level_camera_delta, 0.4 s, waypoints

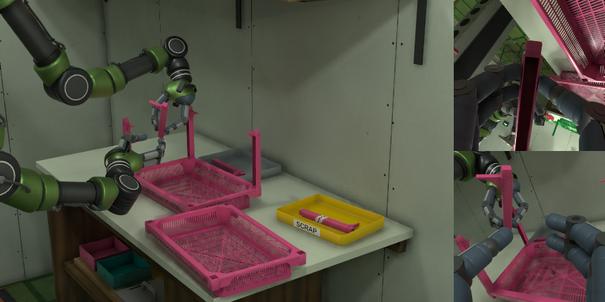R -205 543 1741, 48 -15 86, 86 29 -43, 32, tips 0 -25 145, 12 24 146, -12 24 147. L -187 552 1913, -39 70 -60, 91 38 -16, 13, tips 0 15 146, 12 -15 147, -12 -15 146. Base. Camera 758, -1 31 95, 100 2 0

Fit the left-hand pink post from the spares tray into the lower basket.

R500500500500500500499t500500500i500500500m500500500 L508529422473521504487t500490496i500511496m500508498 B500500500
